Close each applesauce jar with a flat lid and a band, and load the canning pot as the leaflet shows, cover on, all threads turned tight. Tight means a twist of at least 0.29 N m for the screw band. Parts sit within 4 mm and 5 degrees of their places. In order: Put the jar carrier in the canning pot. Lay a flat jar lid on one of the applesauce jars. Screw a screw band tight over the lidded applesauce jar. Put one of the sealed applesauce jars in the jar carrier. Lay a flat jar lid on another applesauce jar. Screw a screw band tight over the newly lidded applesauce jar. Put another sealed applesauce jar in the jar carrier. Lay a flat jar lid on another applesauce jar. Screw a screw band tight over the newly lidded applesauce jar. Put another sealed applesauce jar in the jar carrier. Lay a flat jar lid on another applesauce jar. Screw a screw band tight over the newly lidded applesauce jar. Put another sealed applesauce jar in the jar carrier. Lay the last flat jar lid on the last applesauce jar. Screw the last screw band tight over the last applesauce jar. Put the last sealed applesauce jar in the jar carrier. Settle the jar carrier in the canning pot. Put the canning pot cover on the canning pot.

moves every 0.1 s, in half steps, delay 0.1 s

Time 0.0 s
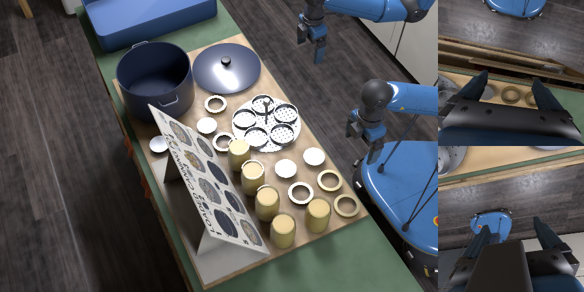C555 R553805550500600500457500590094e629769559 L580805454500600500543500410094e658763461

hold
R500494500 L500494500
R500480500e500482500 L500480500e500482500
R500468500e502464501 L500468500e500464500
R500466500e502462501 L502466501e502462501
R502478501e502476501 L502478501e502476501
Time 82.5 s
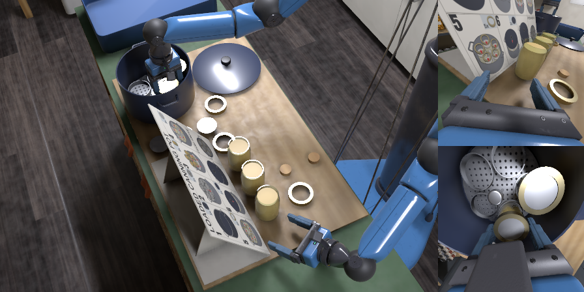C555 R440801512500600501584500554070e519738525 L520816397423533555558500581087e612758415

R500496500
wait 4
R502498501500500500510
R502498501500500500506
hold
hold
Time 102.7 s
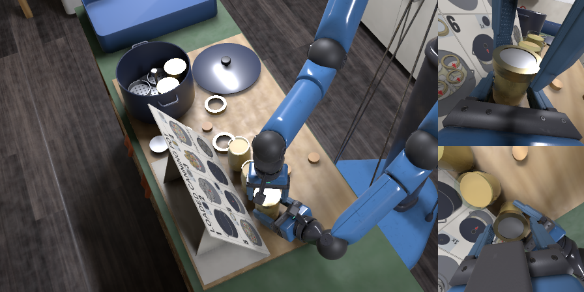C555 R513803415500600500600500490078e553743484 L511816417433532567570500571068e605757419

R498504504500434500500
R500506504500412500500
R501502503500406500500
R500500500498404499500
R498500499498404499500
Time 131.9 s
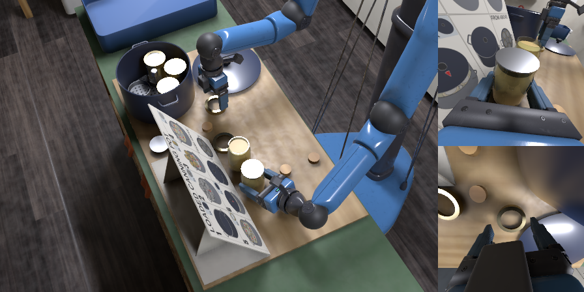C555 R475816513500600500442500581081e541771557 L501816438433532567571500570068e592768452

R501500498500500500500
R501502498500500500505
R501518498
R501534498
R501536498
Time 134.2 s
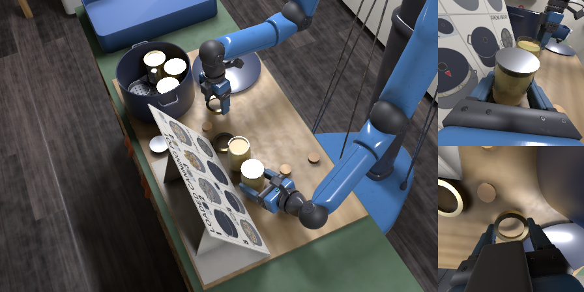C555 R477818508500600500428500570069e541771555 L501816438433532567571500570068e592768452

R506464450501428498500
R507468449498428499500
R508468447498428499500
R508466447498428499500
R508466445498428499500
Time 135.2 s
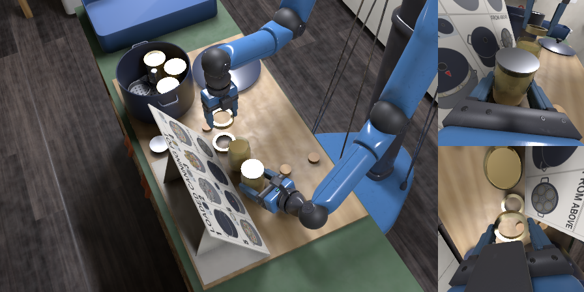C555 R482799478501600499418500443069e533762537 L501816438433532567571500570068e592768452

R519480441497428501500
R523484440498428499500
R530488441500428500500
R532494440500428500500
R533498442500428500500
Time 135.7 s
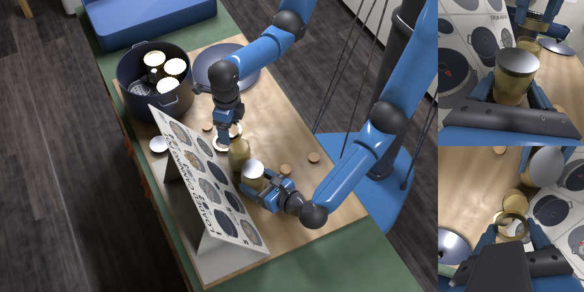C555 R489794462502600499475499403069e532755526 L501816438433532567571500570068e592768452

R536498446499428502500
R537498449501430503500
R538500451501430503500
R539502454499432502500
R540506456499440502500
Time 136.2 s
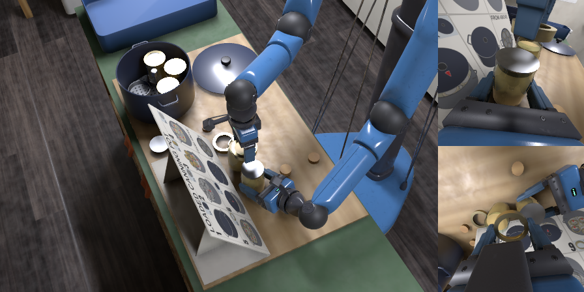C555 R499794447501600501542501409069e535748516 L501816438433532567571500570068e592768452

R539510465497456501500
R529510478498474499500
R513504490500488500500
hold
hold
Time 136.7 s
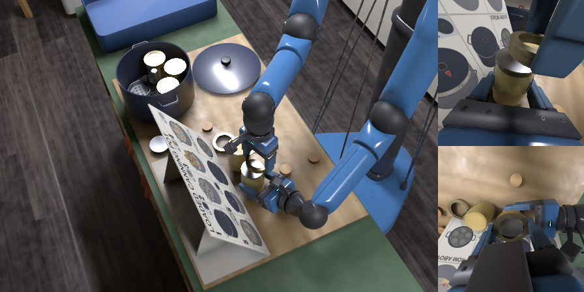C555 R508796439500600501572501430069e539746512 L501816438433532567571500570068e592768452

R485498494491502492500
R472498488485502485500
R473510491486502487500
R485522494491502492500
R498518495
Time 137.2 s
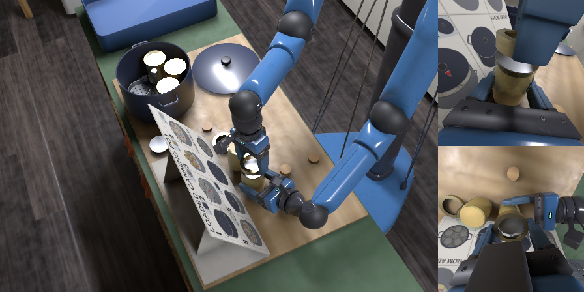C555 R503797437508599492571489430069e535745512 L501816438433532567571500570068e592768452

R504506495501500503500
R505504498509500510500
R502506501513500514500
R500510500512500512500
R498514499508500508500
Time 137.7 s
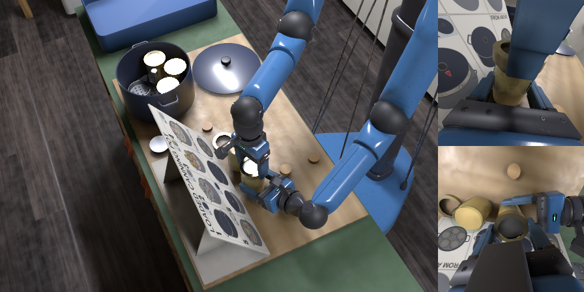C555 R503800436503600496571495430069e536743511 L501816438433532567571500570068e592768452

R500510500
hold
hold
R499504502500544500500
R499506502500588500500
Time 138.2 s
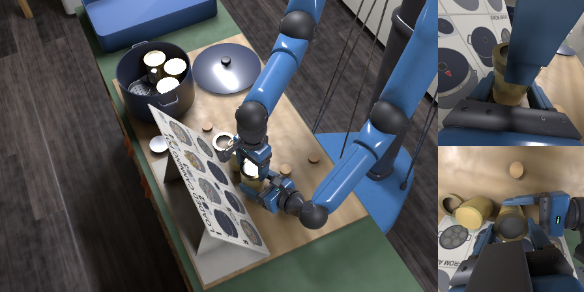C555 R503802436500600499571500430069e536742509 L501816438433532567571500570068e592768452

R500506500501602498500
R500506500501602498500
R500506500500602500500
R500506500500604500500
R500506500500604500500
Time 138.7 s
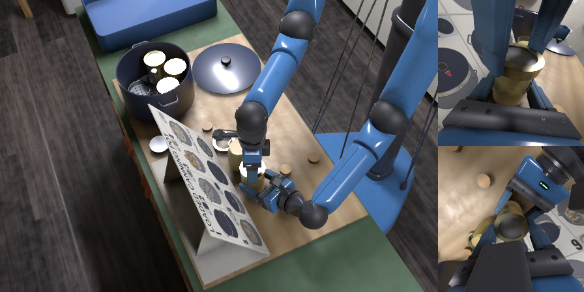C555 R503802436500600500488500401069e536742509 L501816438433532567571500570068e592768452

R500506500500602500500
R500506500498604499500
R500506500498604499500
R500506500500602500500
R500506500501602498500
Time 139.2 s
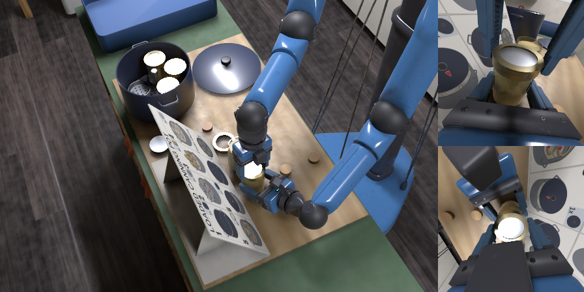C555 R503802436500600500411500455069e536742509 L501816438433532567571500570068e592768452

R500506500498604499500
R500506500498604499500
R498506499500604500500
R498504499501604498500
R498504499498604499500
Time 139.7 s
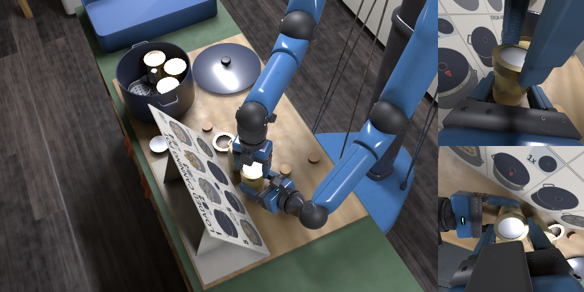C555 R503802436500600500413500549069e536742509 L501816438433532567571500570068e592768452

R498504499498604499500
R498504499498602499500
R498504499498602499500
R498504499498604499500
R498504499500604500500
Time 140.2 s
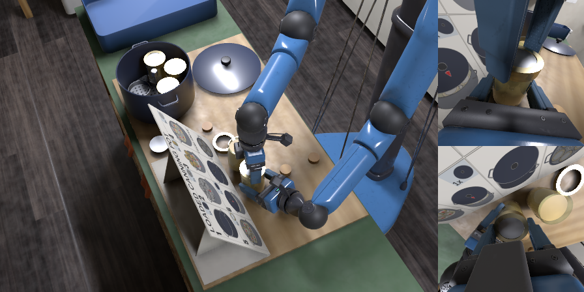C555 R503802436500600500492500600069e536742509 L501816438433532567571500570068e592768452

R498504499500604500500
R499504502500604500500
R499504502498604499500
R499504502500604500500
R499504502500604500500
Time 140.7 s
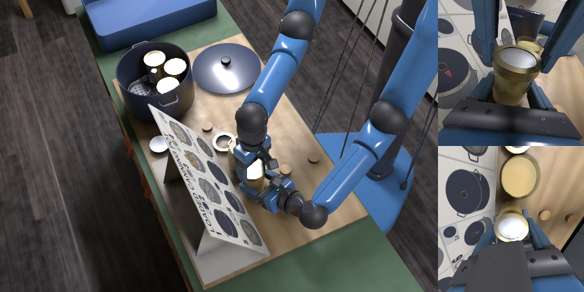C555 R503803436500600500579500562069e536742509 L501816438433532567571500570068e592768452

R499504502500596500500
R499504502500560500500
hold
R499504502500504500500
hold
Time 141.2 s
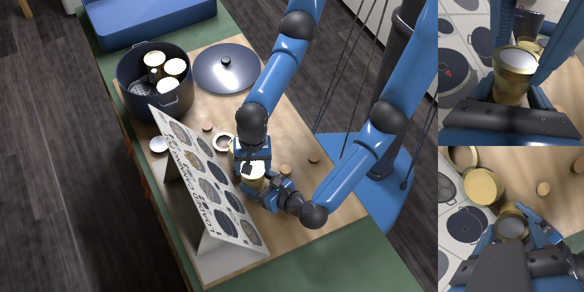C555 R503803436500600500600500501069e536742509 L501816438433532567571500570068e592768452

R500500500
hold
hold
hold
R500500500500500500510
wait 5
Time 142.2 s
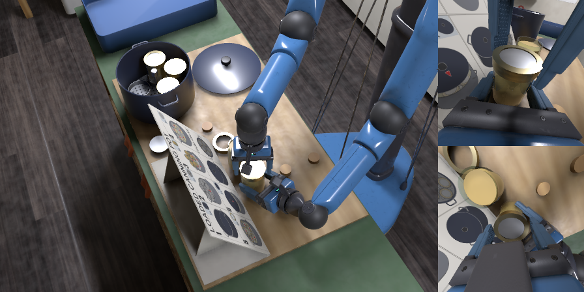C555 R503803436500600500600500501079e536742509 L501816438433532567571500570068e592768452

R500500500500496500500
R499500502500468500500
R499502502500430500500
R499502502500408500500
R500502500500404500500
R500500500500404500500
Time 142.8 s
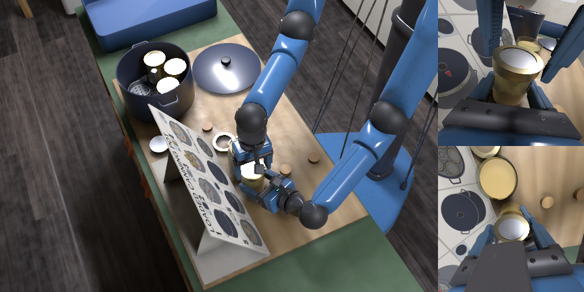C555 R503803436500600500590500544079e536742509 L501816438433532567571500570068e592768452

R500498500500404500500
R500498500500406500500
R500500500500404500500
R500500500499404502500
R500500500499404502500
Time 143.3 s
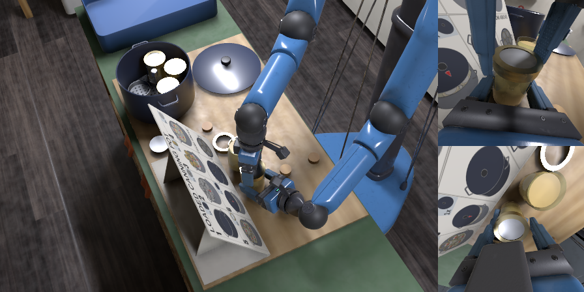C555 R503803436500600500519500598079e536742509 L501816438433532567571500570068e592768452

R502500501500404500500
R500500500500408500500
R500500500500438500500
hold
R500500500500496500500
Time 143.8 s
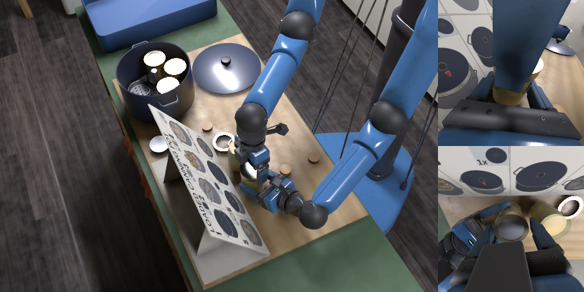C555 R503803436500600499441501581079e536742509 L501816438433532567571500570068e592768452

hold
hold
R500498500500502500460
R500498500500500500460
R500500500500500500460
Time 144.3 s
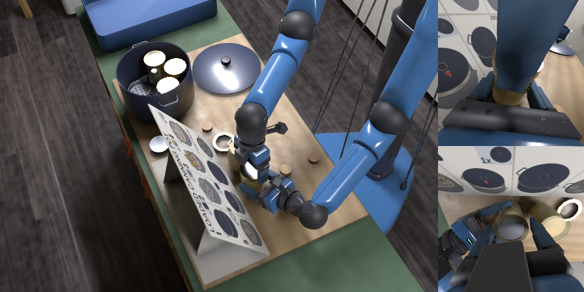C555 R503803436500600499440501580078e536742509 L501816438433532567571500570068e592768452

R499500502500500500460
R499500502500502500490
R499500502500532500490
R501500503500568500490
R502500501500586500500
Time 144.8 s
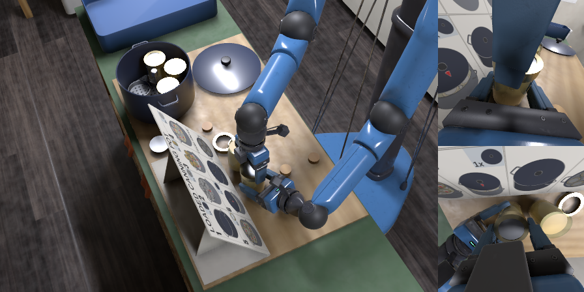C555 R503803436500600499455501589069e536742509 L501816438433532567571500570068e592768452

R502500501501590498500
R502500501501592498500
R502500501500590500500
R502500501500578500500
R500500500500564500500
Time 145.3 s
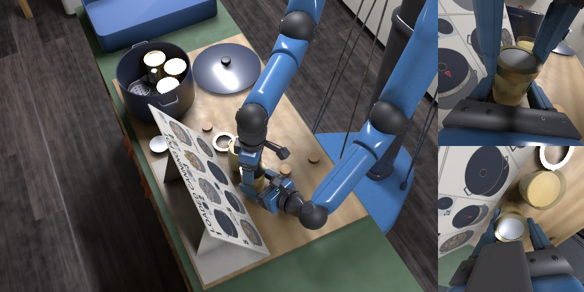C555 R503803436500600500535500594069e536742509 L502816438434532568572500569068e592768452

R500500500500482500500 L500500500500498500500
hold
hold
hold
hold
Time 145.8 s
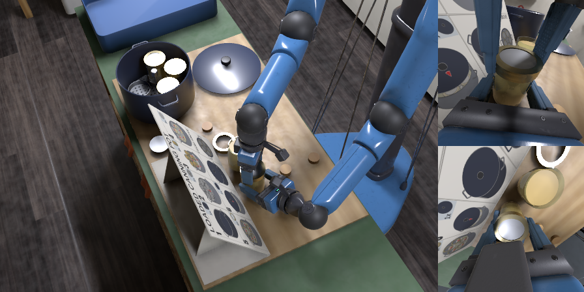C555 R503803436499600500535500594068e536742509 L501816438433532567571500570068e592768452

R502500501500508500500
R502500501500518500500
R500500500500516500500
L498500499500494500500
hold
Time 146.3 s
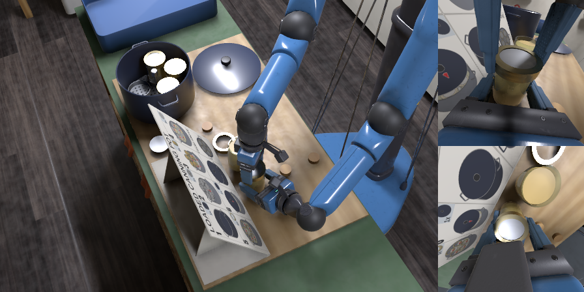C555 R503803436500600500540500592068e537742509 L502816438436532570574500567068e590767450

hold
L498500499500494500518
hold
hold
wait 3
R501488498
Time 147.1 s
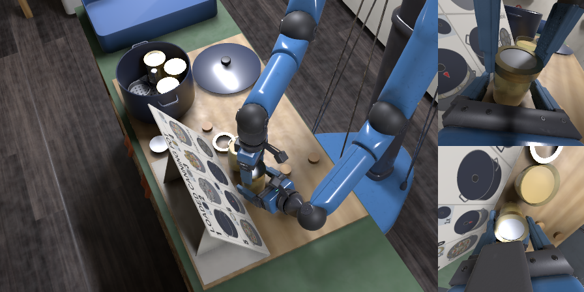C555 R503803436500600500543500590068e536742509 L502816438435532569573500569086e591767451

R501470498
R496442500498502499500
R491414505502506496500 L502498501
R479398504502514496500
R462394501499524497500
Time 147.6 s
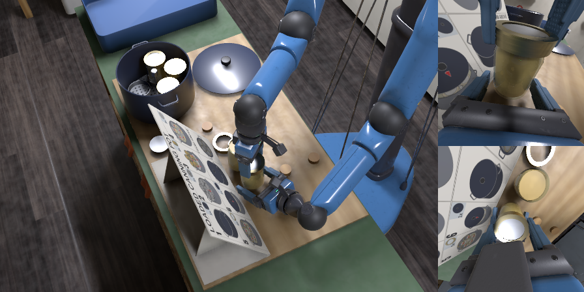C555 R502792437501600501545499589068e536741509 L501816438434532568572500569086e592767451

R448398499498530499500
R438402497500532500500
R432406501499534502500
R430406505499534502500
R428410510499534502500
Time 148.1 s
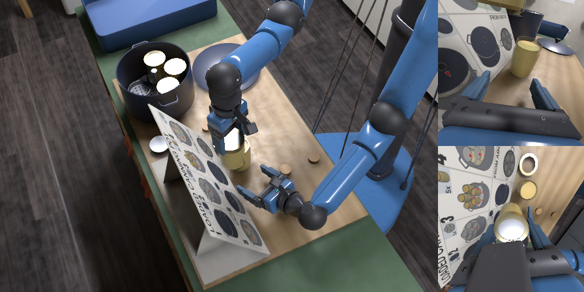C555 R488765436502600500568499573068e525727504 L501816438434532568572500569086e592767451

R426412516499534502500
R423418523499534502500
R421424532499536502500
R419432541499536502500
R419440552499536502500
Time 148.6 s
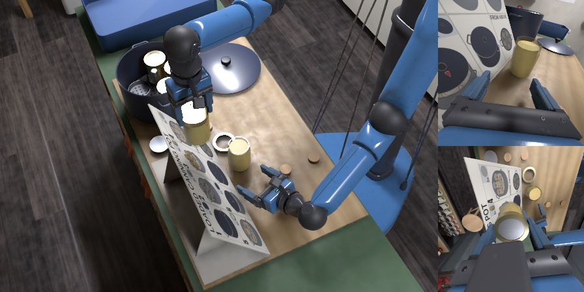C555 R466743441500600499588500547068e512706503 L501816438434532568572500569086e592767451

R419448563497538501500
R420460570498540499500
R422476575500540500500
R424492581499540502500
R429510585499540502500
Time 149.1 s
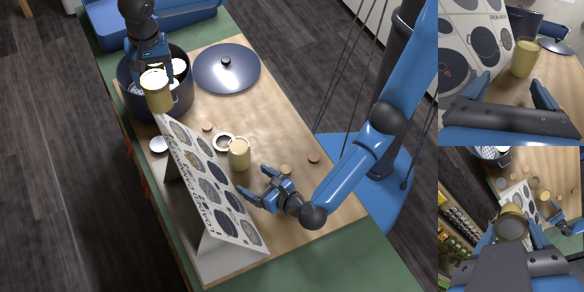C555 R444731458500600498599500511068e500695512 L501816438434532568572500569086e592767451

R435526585501538503500
R446542586501538503500
R455552585501538503500
R465558587501538503500
R473562588500540500500
